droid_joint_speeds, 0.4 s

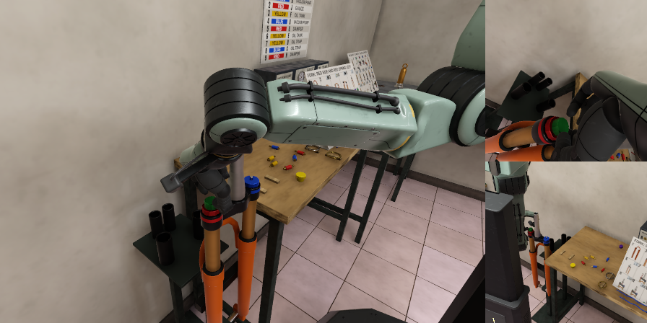R joints -41 10 88 -41 -95 59, 516 196 311, -10 -24 -97, 87 -48 3, 17, tips 22 31 129, 23 82 131, 8 52 89, -14 49 79. Torso joints 819. Base. Camera 300 551 622, 35 -80 -48, -91 -42 3

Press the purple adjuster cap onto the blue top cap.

[-0.01, 0.02, 0.05, -0.01, -0.06, -0.04, 0.85, 0.000, 0.000, 0.000, 0.000, 0.000, 0.000, 0.000, 0.000, 0.000, 0.000, 0.000, 0.000, 0.000, 0.000, 0.000, 0.000]
